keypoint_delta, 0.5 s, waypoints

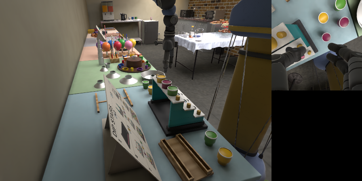R 183 324 898, 0 100 -1, 33 1 94, 56, tips 0 -40 177, 15 38 178, -15 38 178. Base. Camera 543, -1 47 88, 100 3 0

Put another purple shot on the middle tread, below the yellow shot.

R508598547504500492493501505t500501500i500501500m500500500 B500500500
